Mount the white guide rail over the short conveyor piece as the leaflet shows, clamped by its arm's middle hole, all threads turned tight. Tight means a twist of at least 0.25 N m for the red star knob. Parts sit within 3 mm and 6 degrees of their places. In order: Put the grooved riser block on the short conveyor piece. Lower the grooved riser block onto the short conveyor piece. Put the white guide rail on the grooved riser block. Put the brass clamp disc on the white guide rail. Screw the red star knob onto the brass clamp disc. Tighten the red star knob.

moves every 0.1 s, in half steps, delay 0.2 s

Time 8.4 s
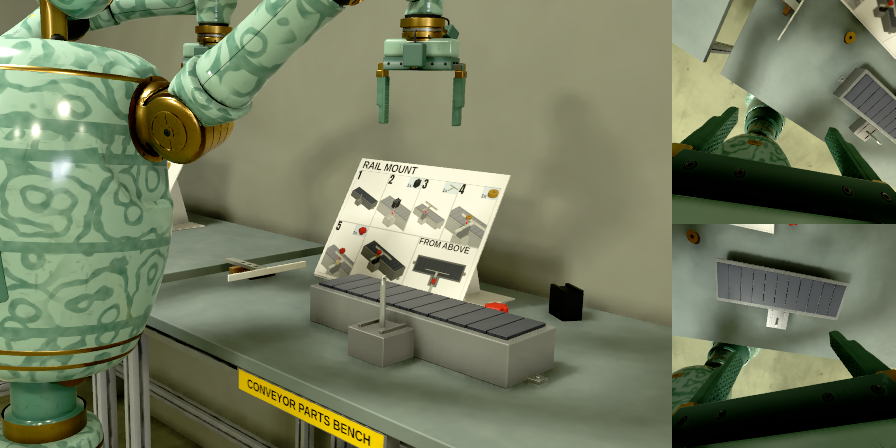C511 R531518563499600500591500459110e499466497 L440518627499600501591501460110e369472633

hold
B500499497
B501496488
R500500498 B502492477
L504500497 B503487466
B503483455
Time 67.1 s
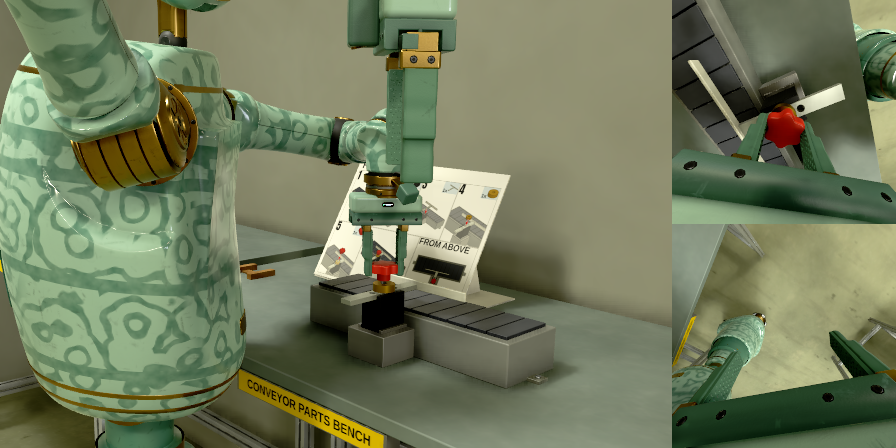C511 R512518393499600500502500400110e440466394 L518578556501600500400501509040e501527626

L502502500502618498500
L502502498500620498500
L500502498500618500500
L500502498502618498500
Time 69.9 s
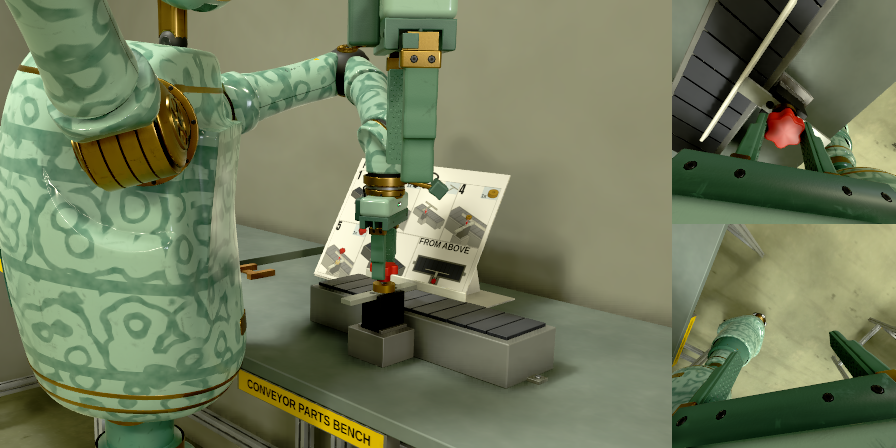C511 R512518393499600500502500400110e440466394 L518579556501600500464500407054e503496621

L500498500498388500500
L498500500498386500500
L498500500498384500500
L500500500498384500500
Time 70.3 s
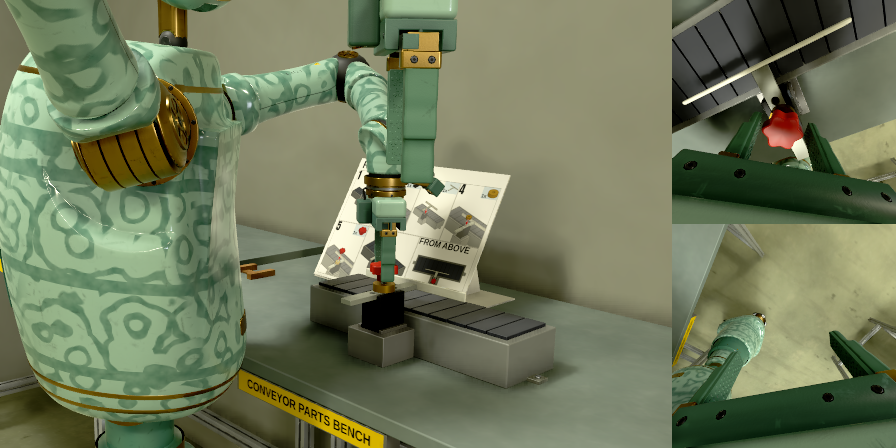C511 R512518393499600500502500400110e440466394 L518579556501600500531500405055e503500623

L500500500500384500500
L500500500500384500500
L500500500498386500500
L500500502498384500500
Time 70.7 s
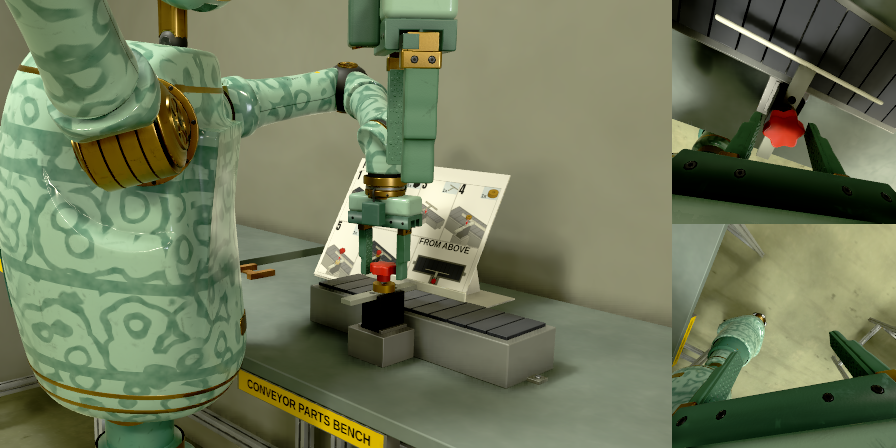C511 R512518393499600500502500400110e440467394 L518579556501600500588499453055e503504624

L498500502498382500500
L498500500498384500500
L498500500500386502500
L500500500500386502500
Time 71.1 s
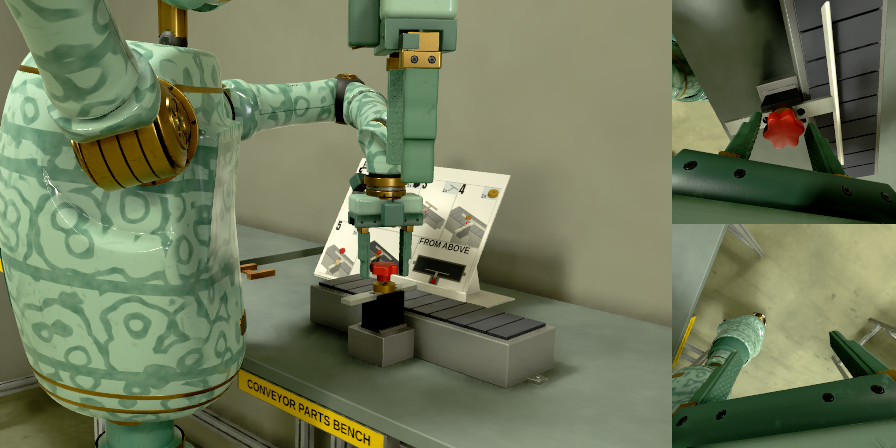C511 R512518393499600500502500400110e440467394 L518579556501600500593499537055e503510625

L500500500500386500500
L500500500500384500500e498520502
L500500500500386500500
L498498500500386500500
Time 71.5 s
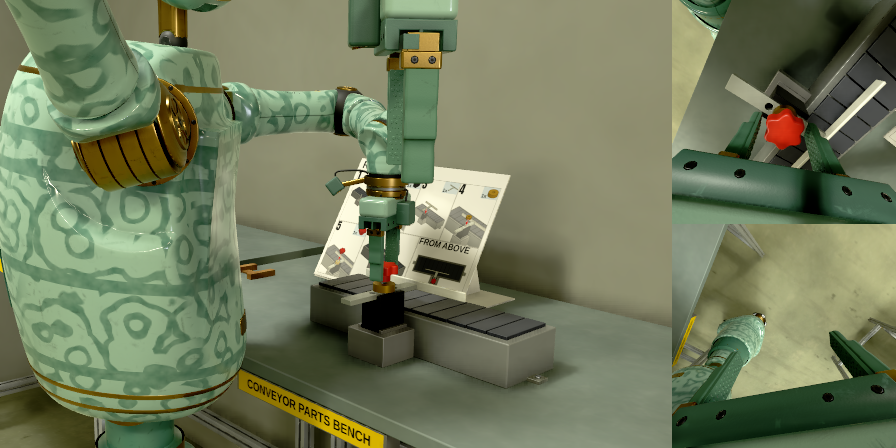C511 R512518393499600500502500400110e440466394 L518579556500600500522500598055e502516626

L498500500498384500500
L500500500498384500500
L500500500500386500500
L500500500500386500500
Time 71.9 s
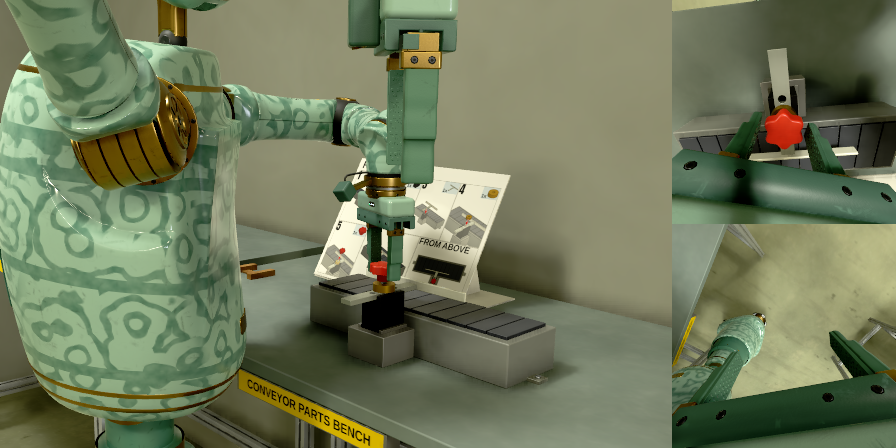C511 R512518393499600500502500400110e440466393 L518579556501600500449501586055e502521626

L500500498500384500500
L500500500500392502460
L500500500500430500460
L500500500500482500460
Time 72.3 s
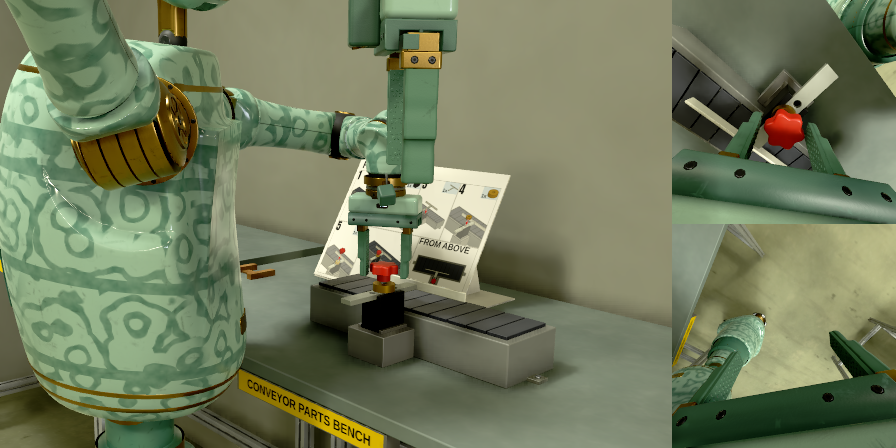C511 R512518393499600500502500400110e440466393 L518579556501600500401501517055e501527626

L500500500500544500500
L500500500500592498500
L500500500500614498500
L500500500500616498500
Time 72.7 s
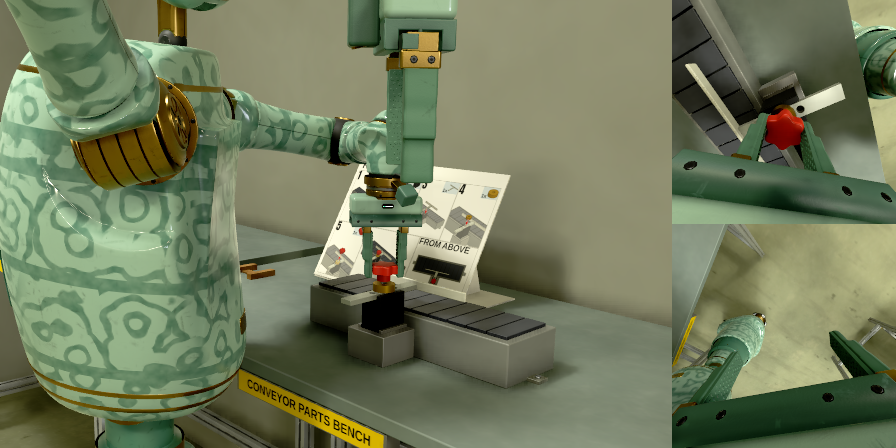C511 R512518393499600500502500400110e440466393 L518579556500600500400500510040e501527626

L500500500500616498500
L500500500502616498500
L502500500500616498500
L502500500500616498500e504464497
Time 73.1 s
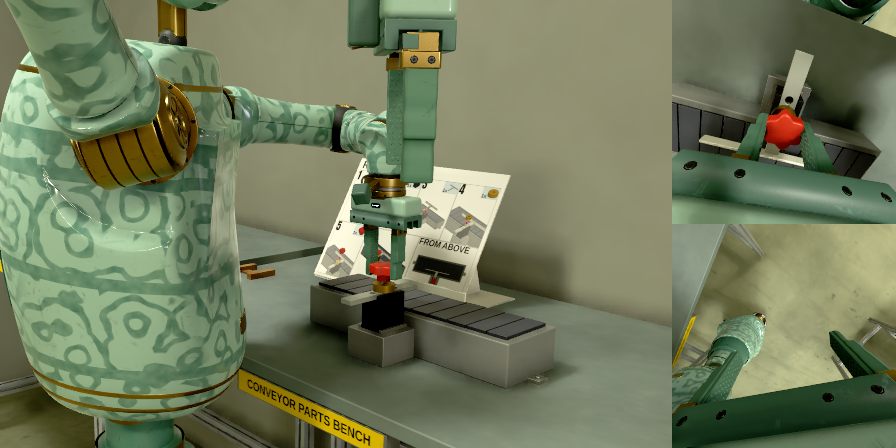C511 R512518393499600500502500400110e440466393 L518579556500600500435500576040e502522626

L502500500500616498500
L502500500500616498500
L502500500500616498500
L502500498500616498500
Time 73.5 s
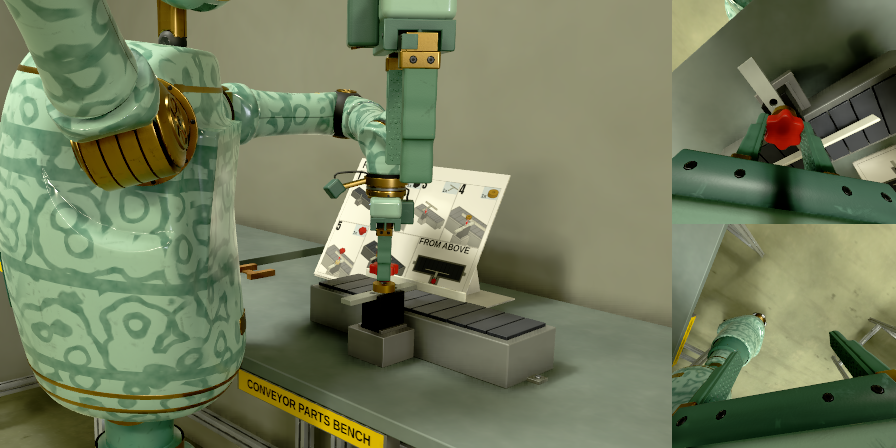C511 R512518393499600500502500400110e440467394 L518579556500600500516500599040e502515626

L502500498500616498500
L502500498500616498500
L502500498500616498500
L502500498500616498500
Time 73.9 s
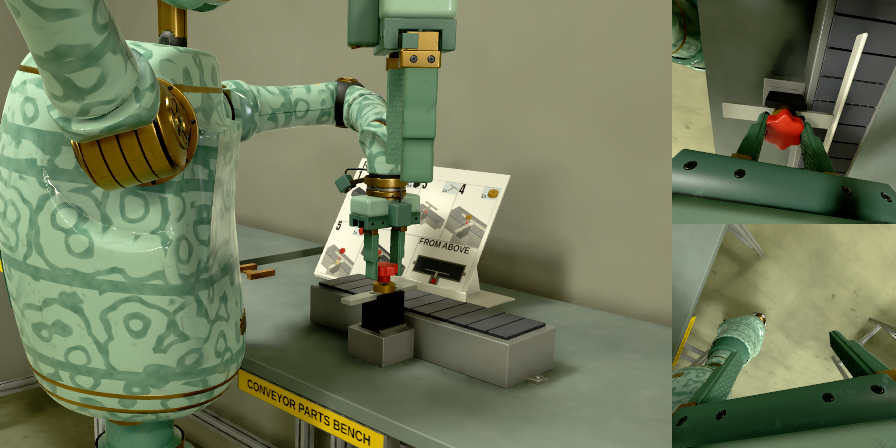C511 R512518393499600500502500400110e440466394 L518579556500600500586500551040e503510625

L502500498500616498500
L502500498500616498500
L502500498500616498500
L502500498500618498500
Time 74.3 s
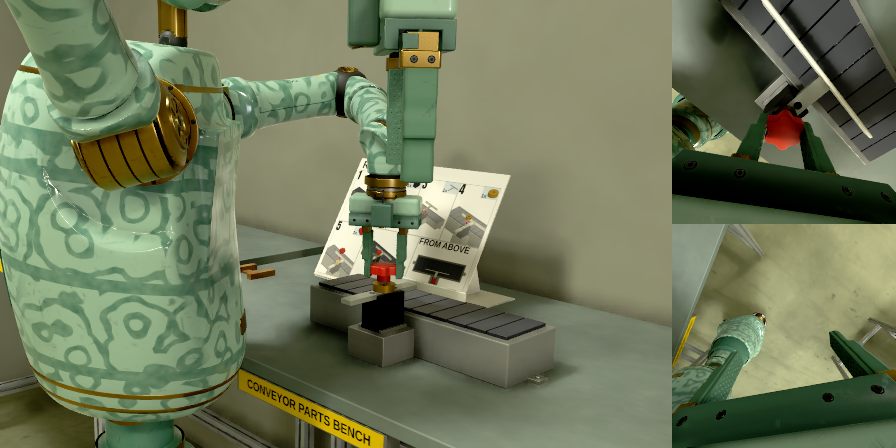C511 R512518393499600500502500400110e440466394 L518579556500600500594500467040e503505624

L502498498500616498500e501472494
L502498498500616498500
L500500498500616498500
L500498498500610498500
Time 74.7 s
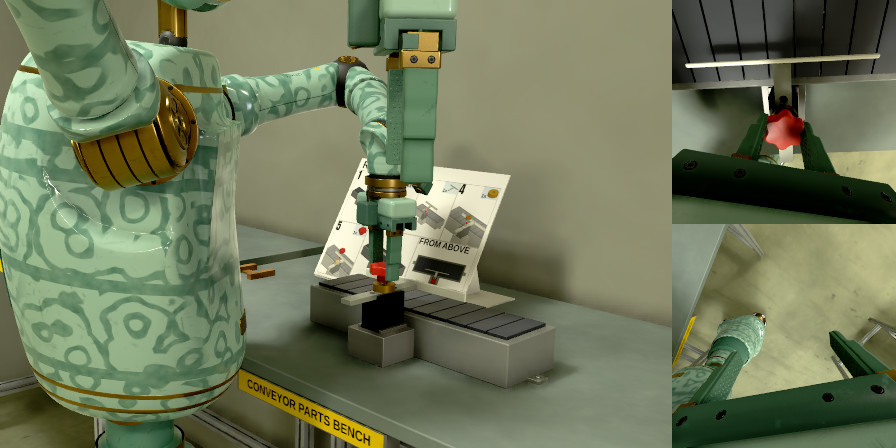C511 R512518393499600500502500400110e440467394 L518579556500600500536501407040e503500622

L500498498498568498500
L500498498498524498500
hold
hold
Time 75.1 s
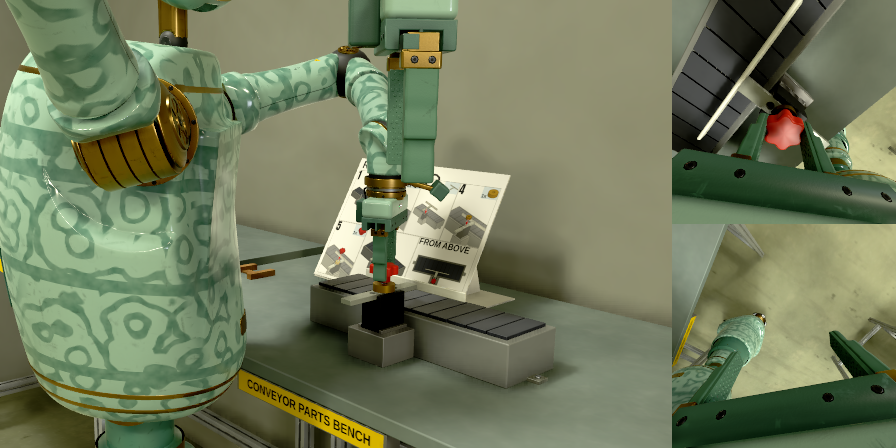C511 R512518393499600500502500400110e440467394 L518579556500600500466500406040e503496621

hold
hold
L500498498498498500515
L500498498498490500500
L500500500500448500500
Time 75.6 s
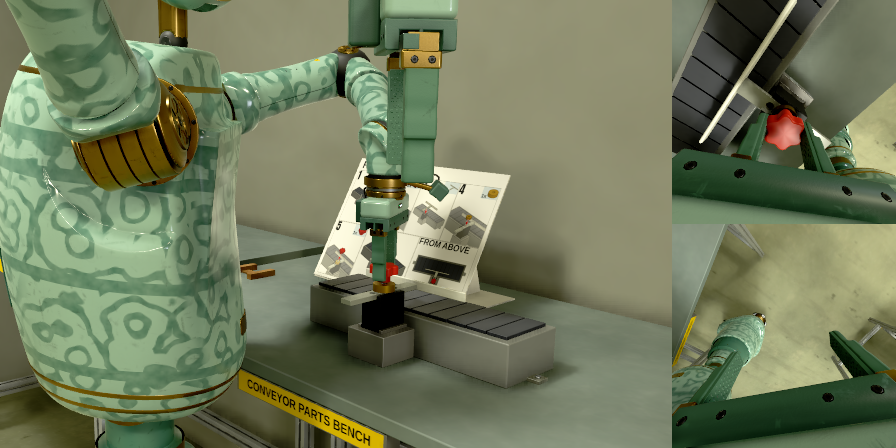C511 R512518393499600500502500400110e440466394 L518579556500600500464500407043e503496621

L500500500500406500500
L500500500498386500500
L498500500498382500500
L498500500498380500500
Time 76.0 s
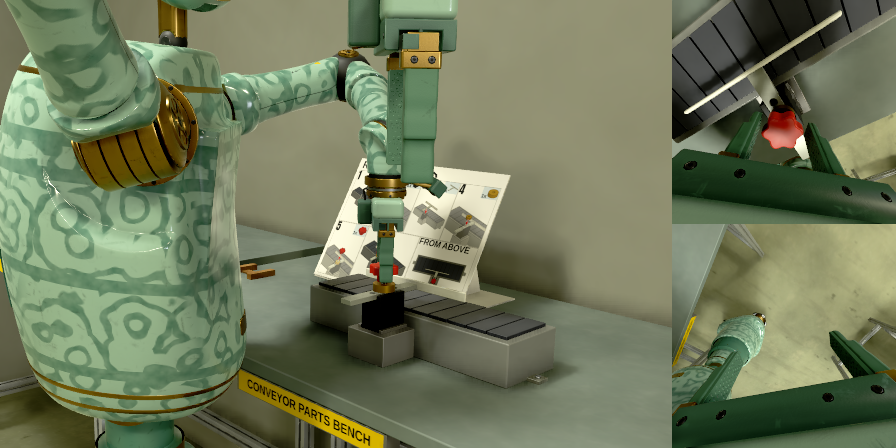C511 R512518393499600500502500400110e440467394 L519579555500600500521500402055e503499622

L498500500500380500500
L500500502500382500500
L500500500498380500500
L498500500498382500500
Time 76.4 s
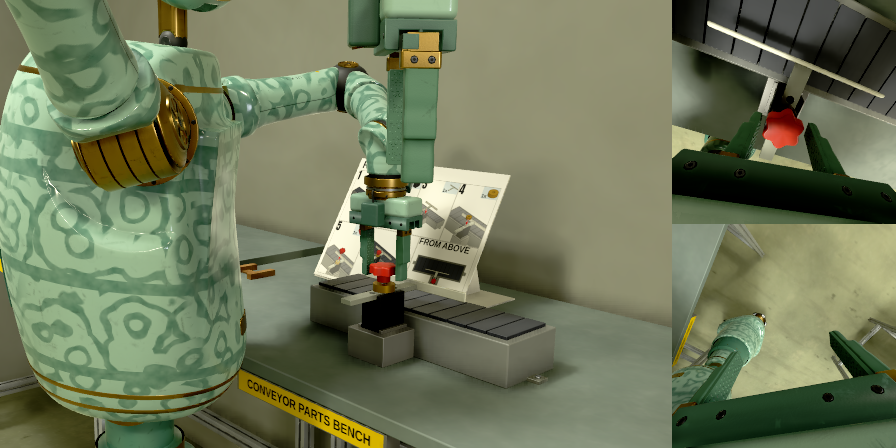C511 R512518393499600500502500400110e440467394 L519579556500600500590500456055e503505624

L498500500500382500500
L500500500500382500500e499518506
L500500500498380500500
L498500500498382500500
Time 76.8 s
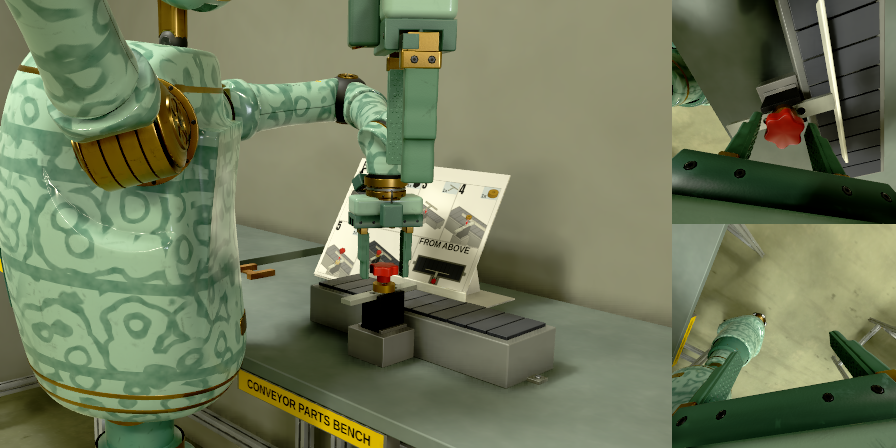C511 R512518393499600500502500400110e440466394 L519579555501600500591499542055e503510625

L498500500500382500500
L500498500500382500500
L500498500500382500500
L500500500498382502500
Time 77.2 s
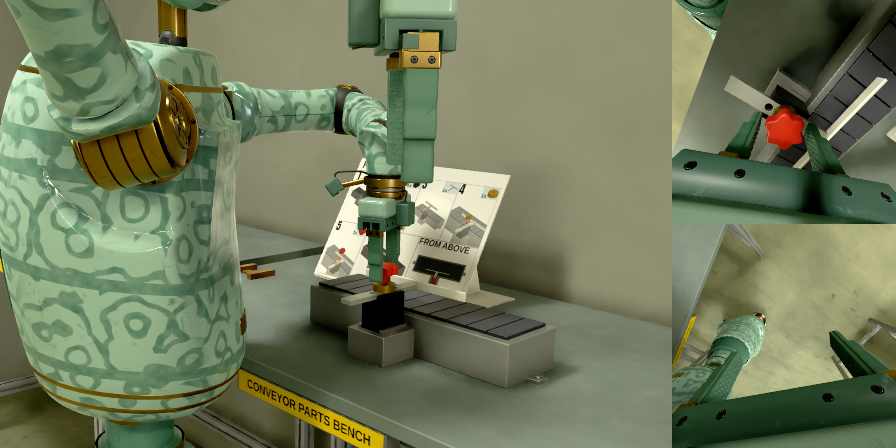C511 R512518393499600500502500400110e440466394 L518579555501600500524500597055e502515626

L498500500498382500500
L498500502500382500500
L498500500500382502500
L500500500500382502500
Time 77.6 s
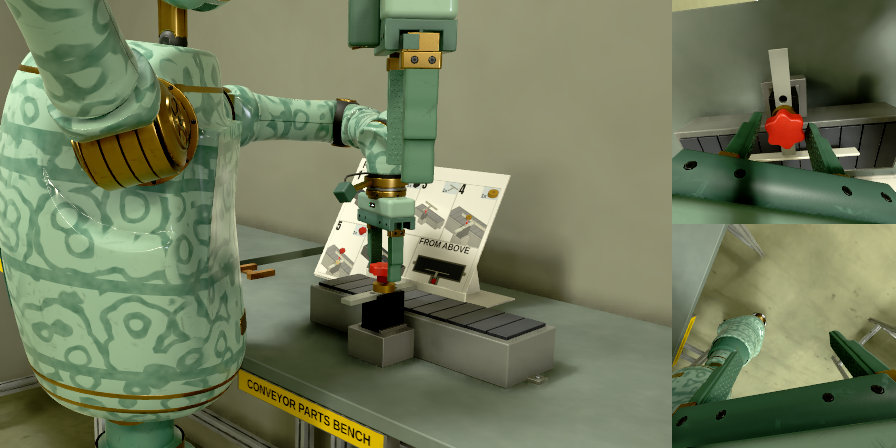C511 R512518393499600500502500400110e440466394 L518579556501600500440501580055e502522626

L500500500500380500500
L498500500500380500500e496528501
L498500500498390500460
L500500500498430500460
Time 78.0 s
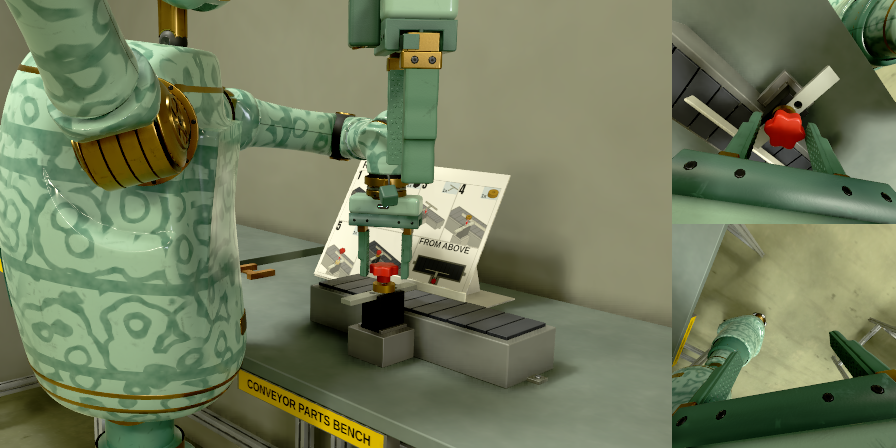C511 R512518393499600500502500400110e440466394 L518579555501600500400501503055e501528626

L500500500500482500460
L500500500500542500500
L500500500500588500500
L500500500502608500500
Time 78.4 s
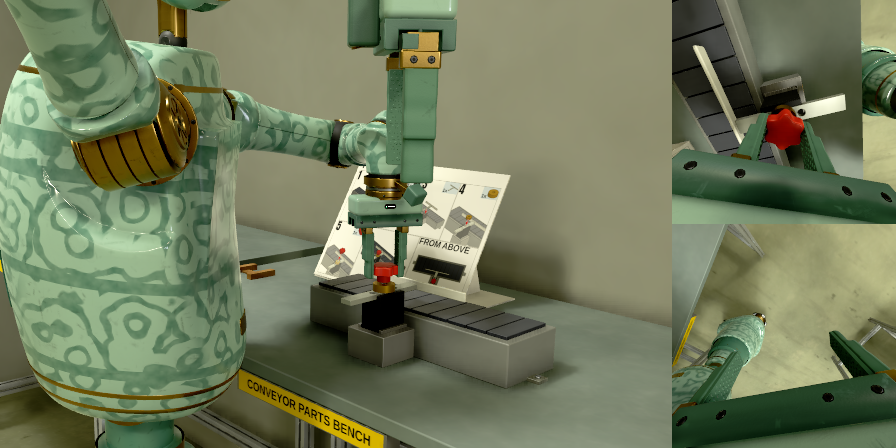C511 R512518393499600500502500400110e440466394 L518579555501600499401501485040e501530626

L500500500502610500500
L500500500502608498500
L500500500502610498500
L502500500502610498500
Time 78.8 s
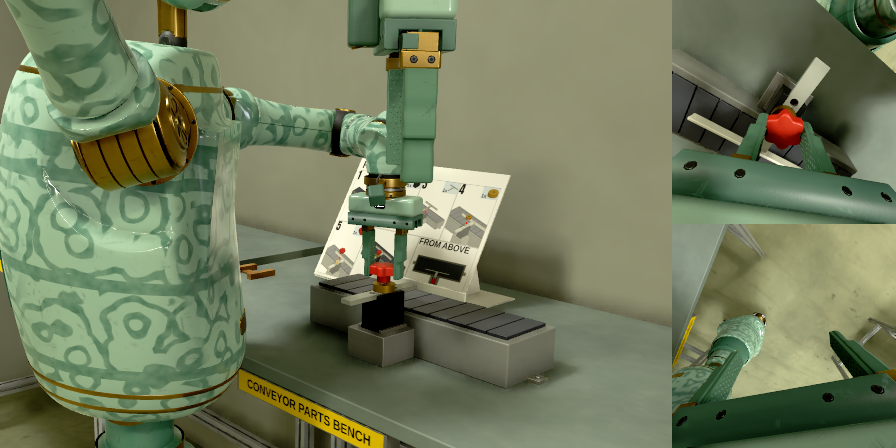C511 R512518393499600500502500400110e440466394 L518579556500600500415500553040e501525626

L502500500500610498500
L502500500500610498500
L502500500502610498500e504468497
L502500500502610498500
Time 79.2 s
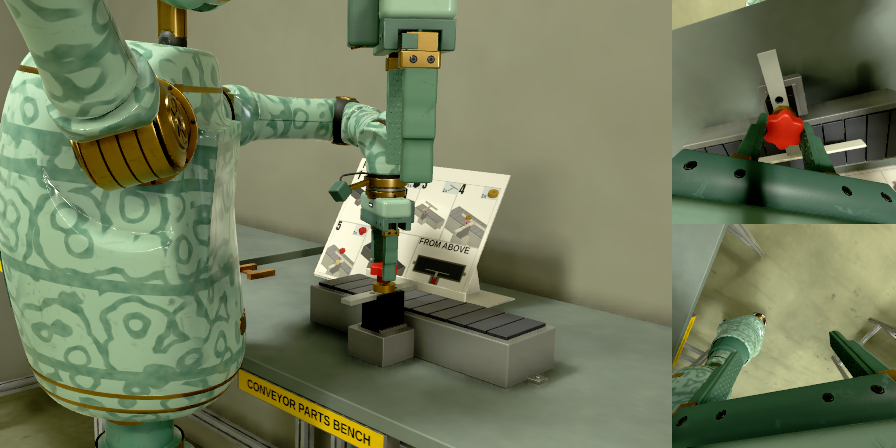C511 R512518393499600500502500400110e440466394 L518579556500600500482500598040e502519626

L502500500500610498500
L502500500502610498500
L502500500502610498500
L502500498502610498500
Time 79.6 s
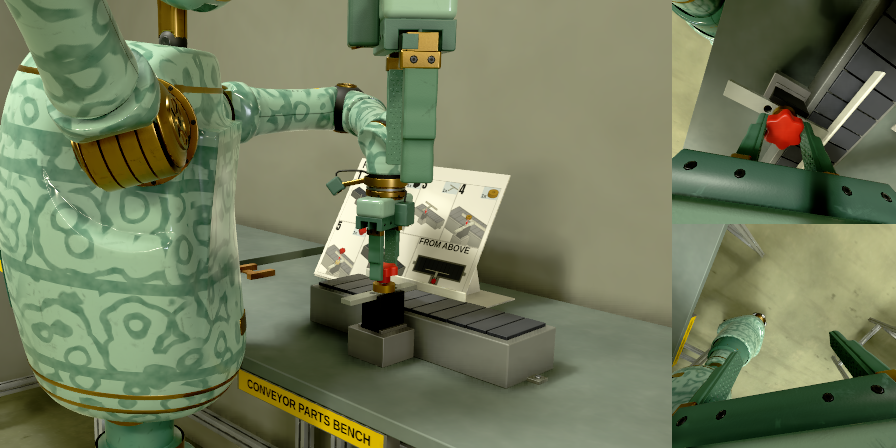C511 R512518393499600500502500400110e440467394 L518579556500600500560500580040e502513626

L502500498502612498500
L502500498499610496500
L502500498499608496500
L502500498499610496500e501470492
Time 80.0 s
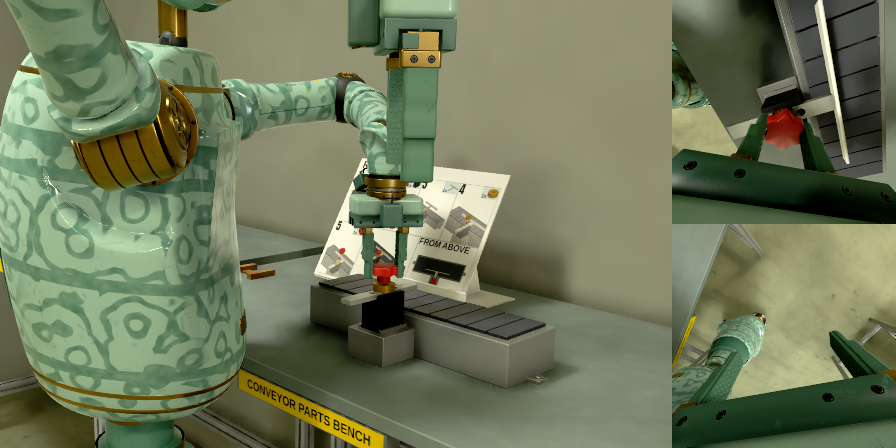C511 R512518393499600500502500400110e440467394 L518579556499600500600501510040e503508625

L502500498499612496500
L502500498499610496500
L500500498499610496500
L500500498499610496500
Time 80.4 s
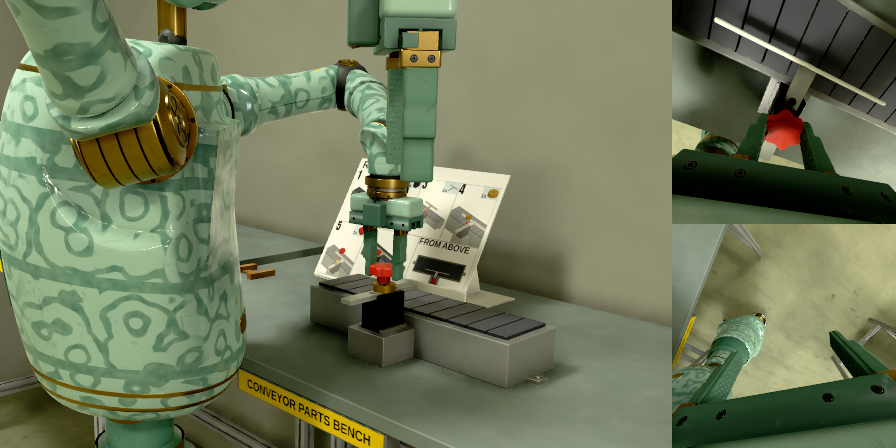C511 R512518393499600500502500400110e440466393 L518579556499600500575501434040e503502623

L500500498498610498500
L500500498498612498500
L500500498498602498500
L500500500498564500500
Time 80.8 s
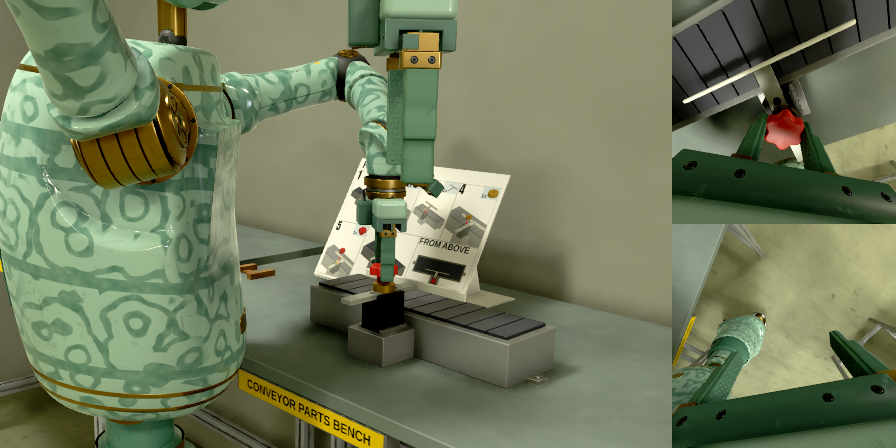C511 R512518393499600500502500400110e440466393 L518579556500600501502501400040e503498622

hold
hold
L500500500498500500500
L500500500498500500515
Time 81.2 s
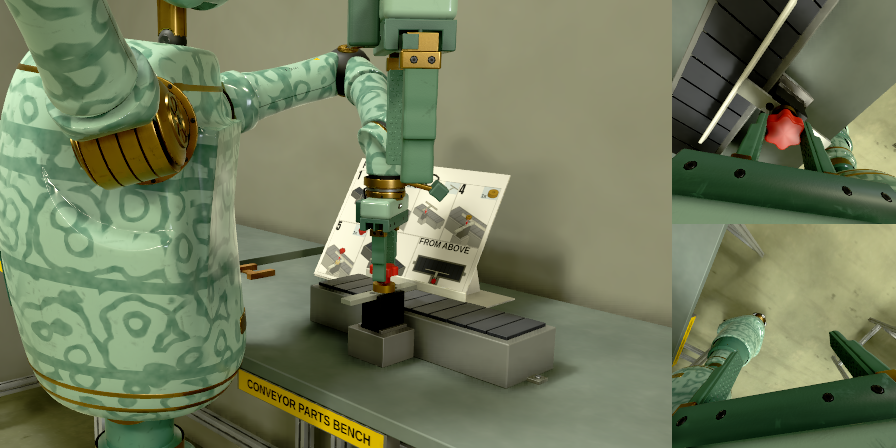C511 R512518393499600500502500400110e440466393 L518579556501600500464500407040e503496621

hold
L500500500498490500500
L500500500500448500500
L498500500500406500500
L498500498498386500500
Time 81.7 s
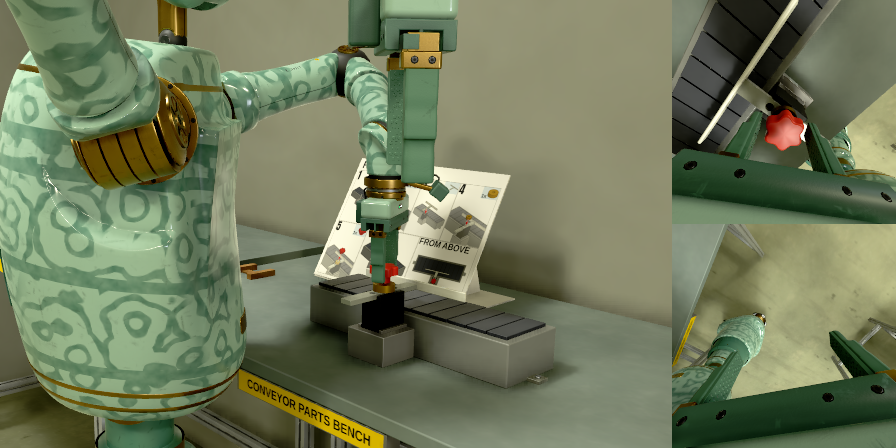C511 R512518393499600500502500400110e440466393 L519579556501600500466500406055e503496621

L500498500498382500500
L500500500498380502500
L498500500498382500500
L498500500498382500500
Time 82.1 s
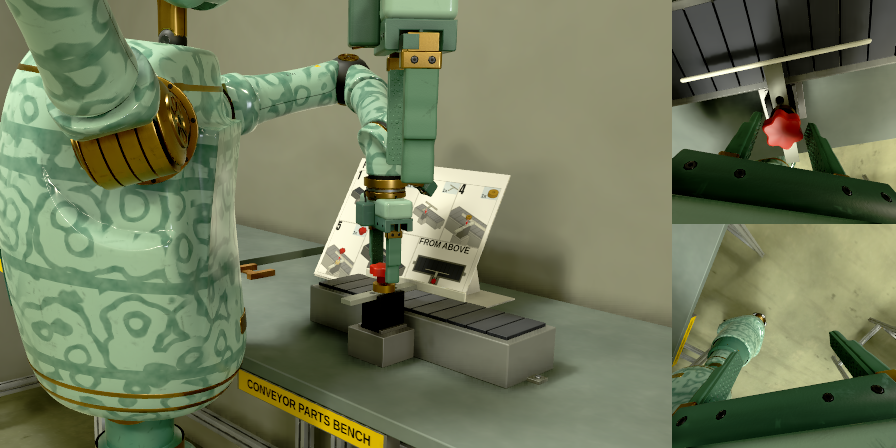C511 R512518393499600500502500400110e440466393 L519579556501600500552500415055e503502623

L500500500498382500500
L500500500500382500500
L500500500500382500500e502518500
L498500500498382500500
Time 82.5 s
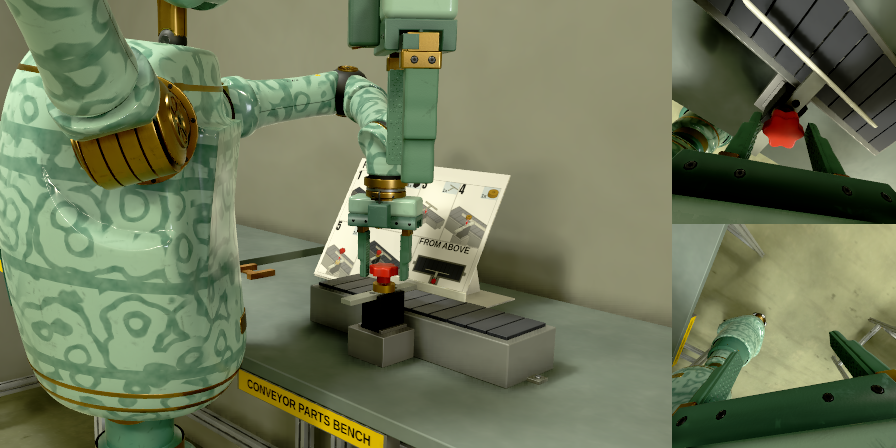C511 R512518393499600500502500400110e440466393 L519579556501600500599499487055e503507625

L498500500498382500500
L498498500500382500500
L500500500500382500500
L500500500498382500500
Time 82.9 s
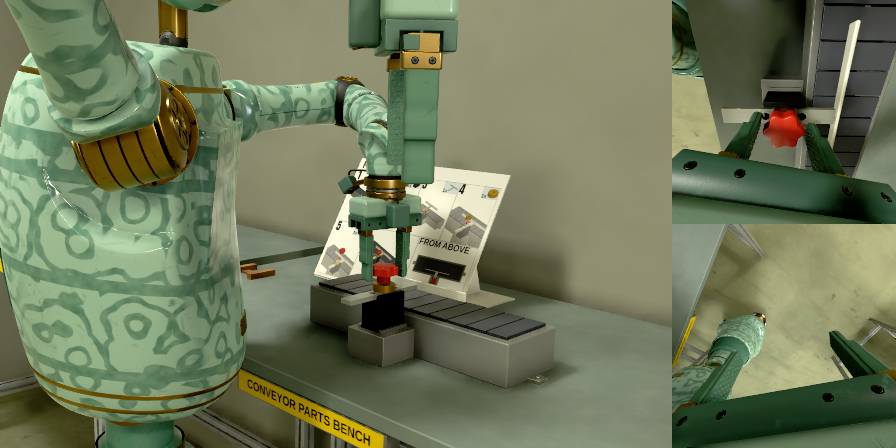C511 R512518393499600500502500400110e440467394 L518579556501600500572500569055e503512625

L500500500498380502500
L498500500498382502500
L498500500500382500500
L500500500500382500500
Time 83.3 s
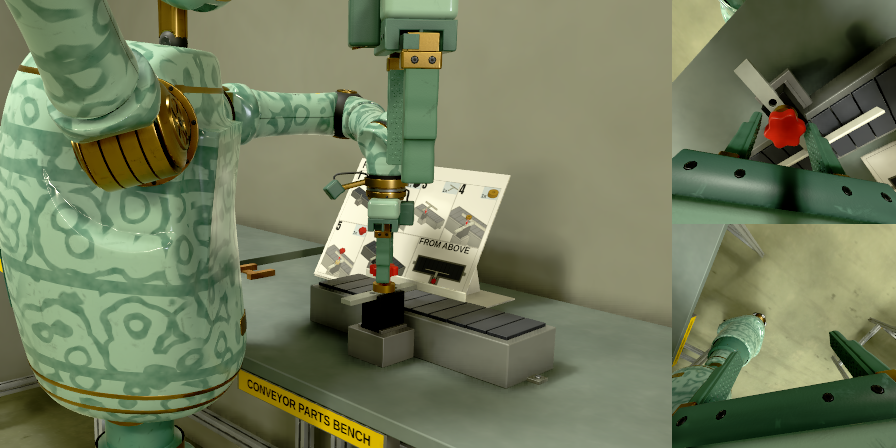C511 R512518393499600500502500400110e440467394 L519579555500600499492501600055e502519626

L500500500500382500500
L500500500500382500500
L498500500500382500500
L498500500498384500500
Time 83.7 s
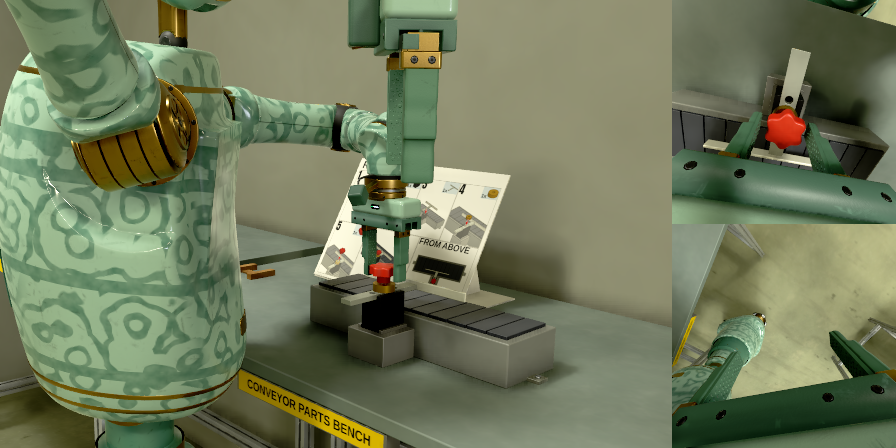C511 R512518393499600500502500400110e440467394 L519579556501600500424501565055e502523626

L498500500498390500460e496522499
L500500500500430502460
L500500500500482502460
L500500500500544500500
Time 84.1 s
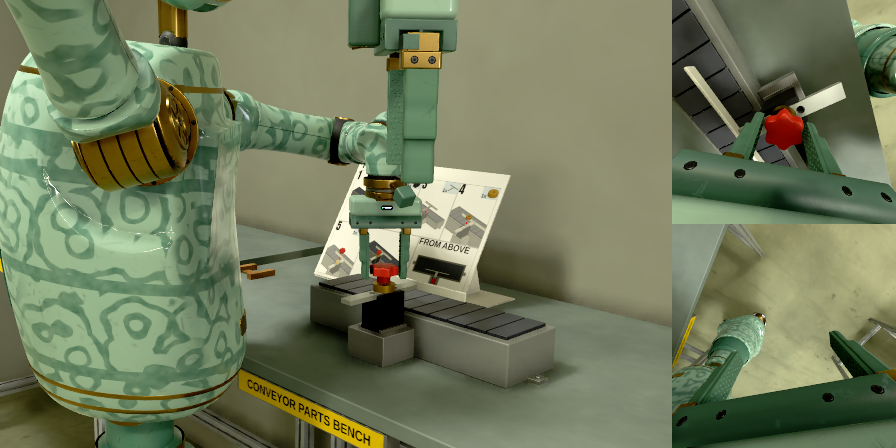C511 R512518393499600500502500400110e440467394 L518579556501600500402501478040e501530626

L500500500500594500500
L500500500500616500500
L500500500502620500500
L500500500502618498500
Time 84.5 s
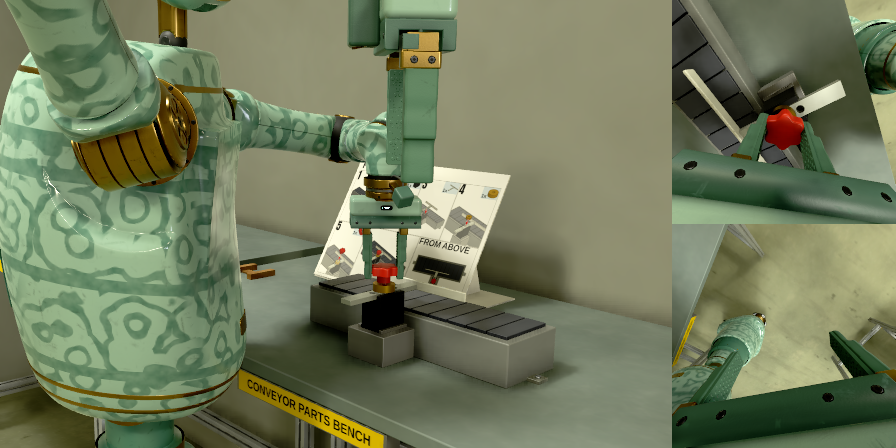C511 R512518393499600500502500400110e440467394 L518579556501600500402501520040e501526626

L500500500502618498500
L500500500500620500500
L500498500500620500500
L500498500502620498500
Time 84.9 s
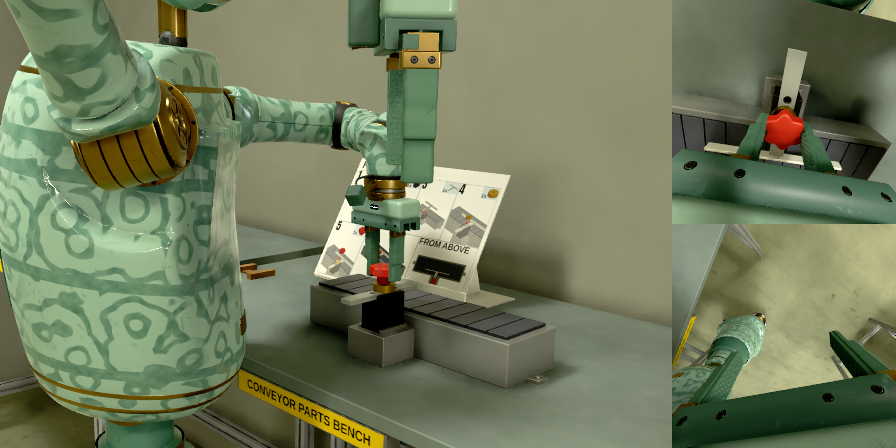C511 R512518393499600500502500400110e440467394 L518580556501600500444500583040e502521626

L502498500502620498500
L502498500502620498500
L502498500502620498500
L502498500502620498500
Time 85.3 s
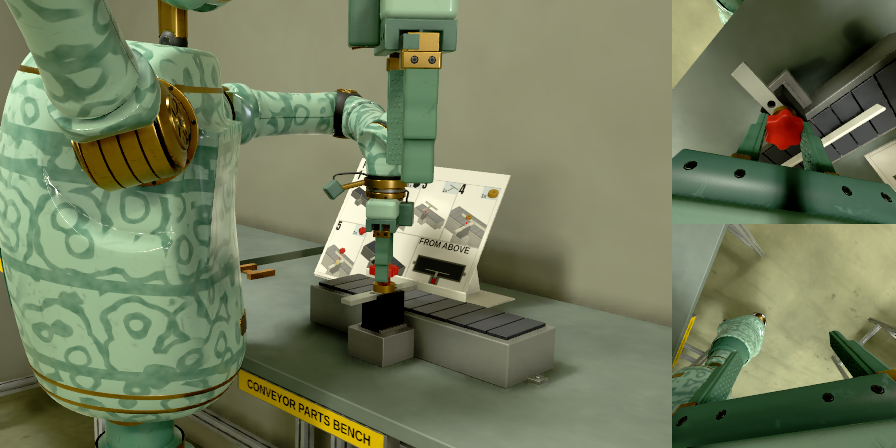C511 R512518393499600500502500400110e440467394 L518580556500600500529500596040e502515626

L500498500502618498500e503468494
L502498500502618498500
L502498500501620496500
L502498500501618496500
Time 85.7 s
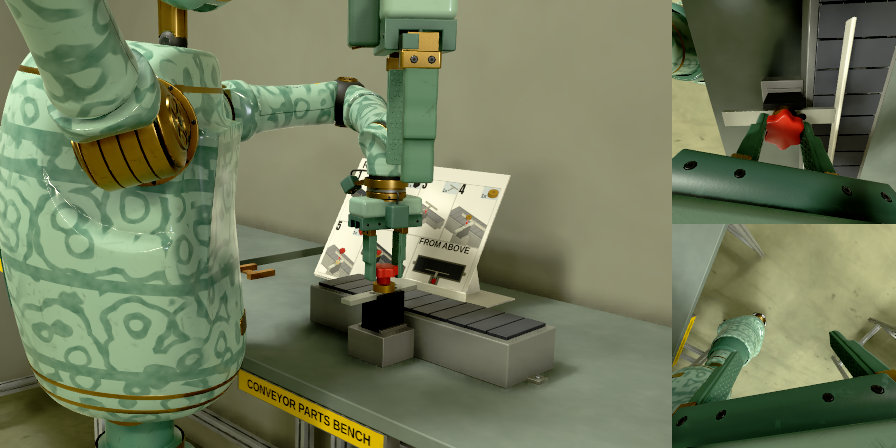C511 R512518393499600500502500400110e440467394 L518580556500600499593501537040e503509625

L502498498501618496500
L502498498499620496500
L502498498499620496500
L502498500499620496500e499472494
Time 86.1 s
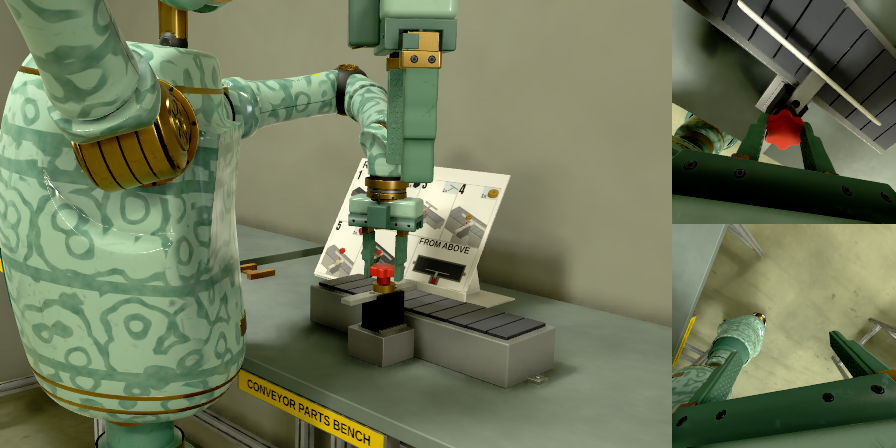C511 R512518393499600500502500400110e440467394 L518580556499600500587501451040e503504623

L500498500497618496500
L500498500498618498500
L500498498498610498500
L500498498498570498500
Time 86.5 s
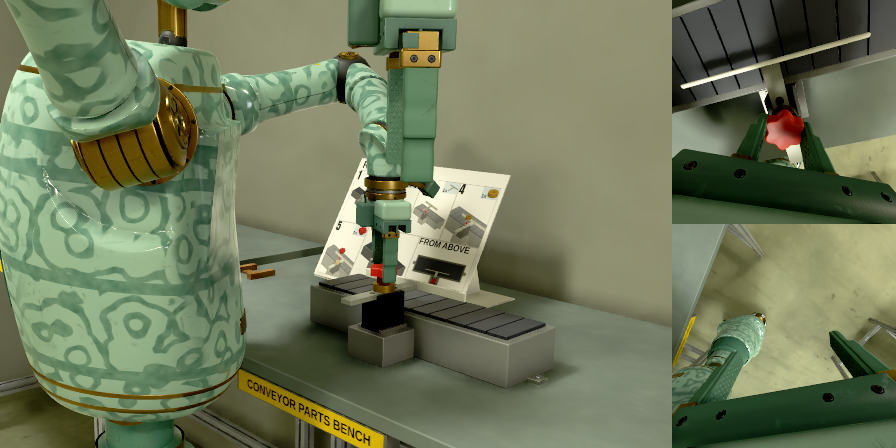C511 R512518393499600500502500400110e440466393 L518580556500600501505501400040e503497621

hold
L500498500498504500500
hold
hold
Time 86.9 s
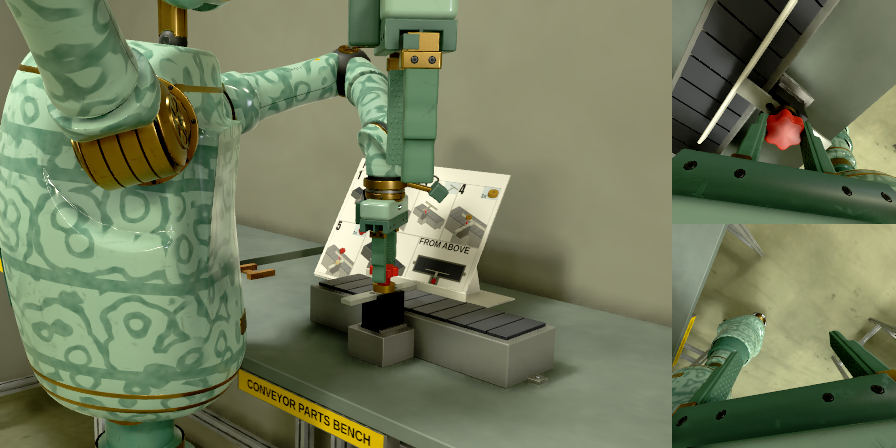C511 R512518393499600500502500400110e440466394 L518580556501600500464501407040e503496621

L500498500498498500515
L500498500498490500500
L500498500498454500500
L500500500498414500500
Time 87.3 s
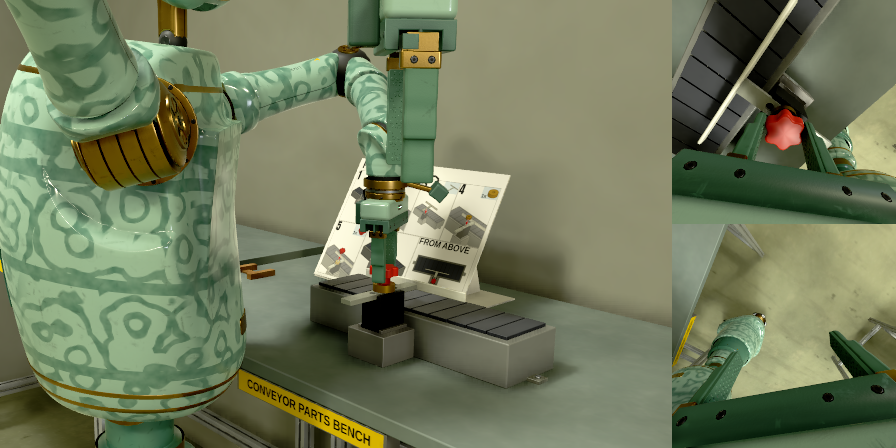C511 R512518393499600500502500400110e440466394 L518580556501600500465500406055e503496621

L500500498498394500500
L498500500498388502500
L498500500498390502500
L498500500500392500500
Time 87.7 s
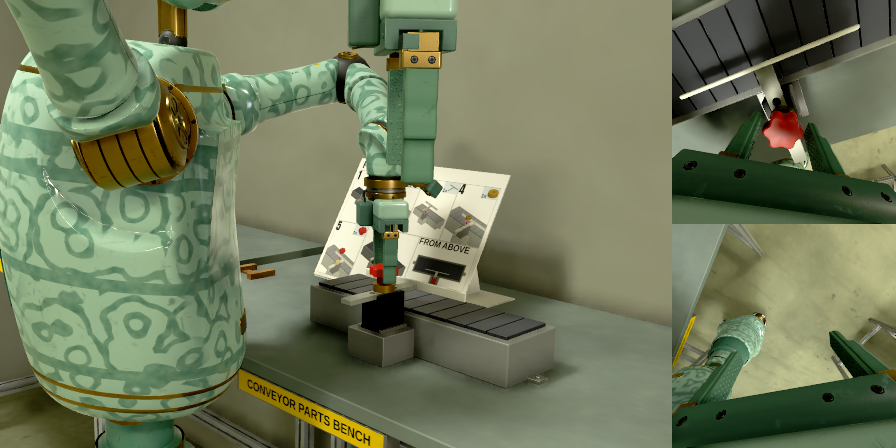C511 R512518393499600500502500400110e440466393 L519580556501600500528499404055e503499622

L500500500500390500500
L500500500498390500500
L500500500498390500500e499514504
L498500500500390500500
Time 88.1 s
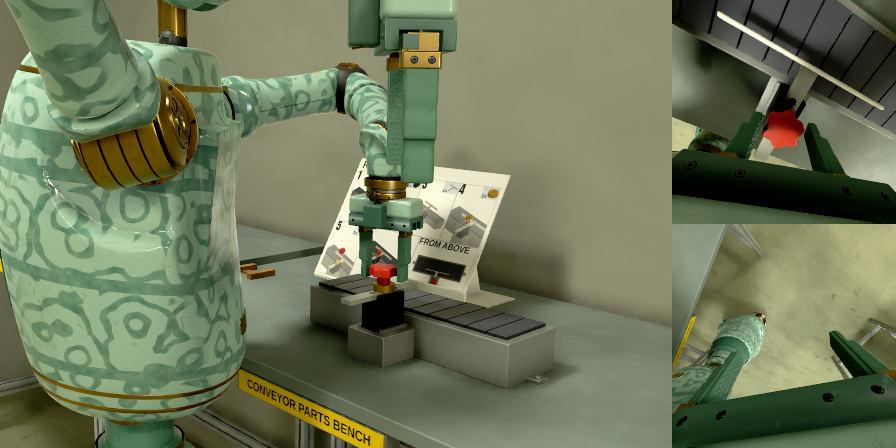C511 R512518393499600500502500400110e440466393 L519580556501600500589499455055e503504623

L498498500500390500500
L498500500498392500500
L500500500498390500500
L500500500500390500500
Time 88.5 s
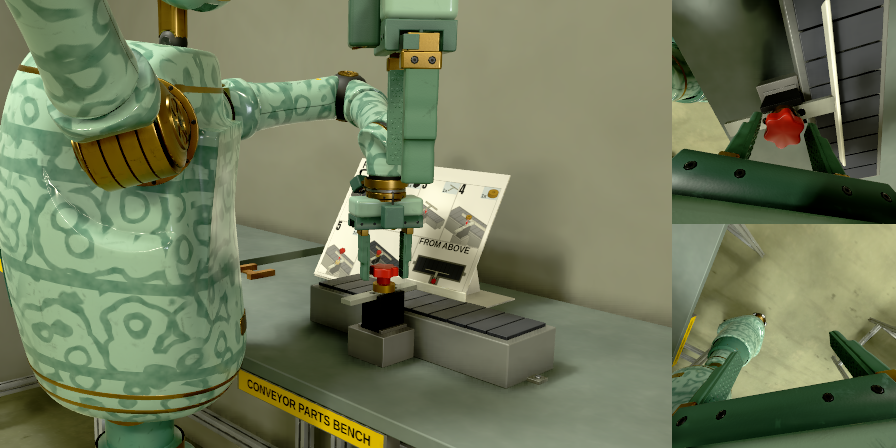C511 R512518393499600500502500400110e440466394 L518580556501600500590500544055e503509625

L500500500500390500500
L498500500498390500500
L498500500498390500500
L498500500500392502500
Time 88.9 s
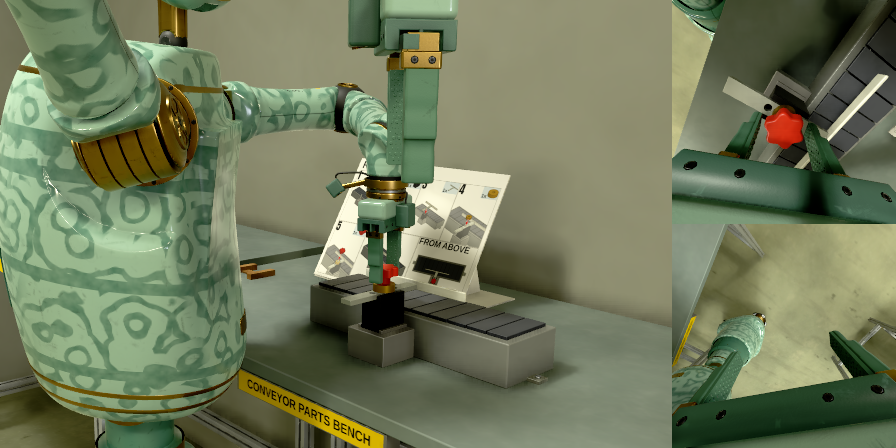C511 R512518393499600500502500400110e440466394 L519580555501600499528500596055e502515626

L500500500500390502500
L500500500500390500500
L498500500500390500500
L498500500500392500500
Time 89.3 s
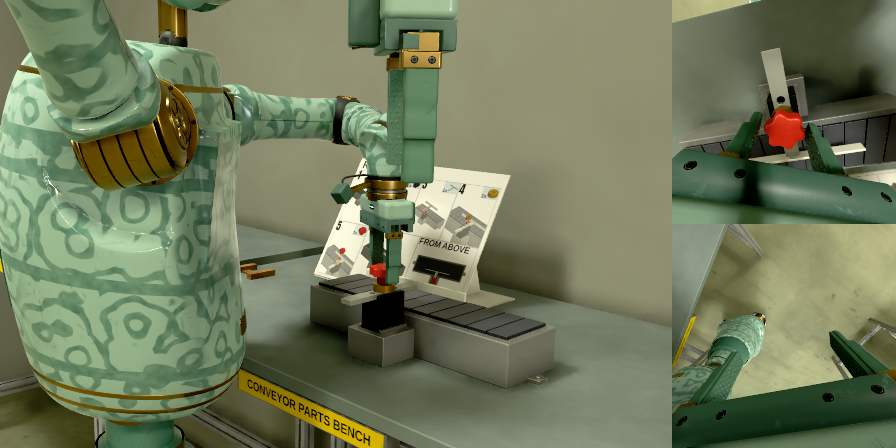C511 R512518393499600500502500400110e440466394 L519580556500600500458500591055e502519626

L500500500498392500500
L500500500498390500500
L498500500500388502500
L498500500500396502500
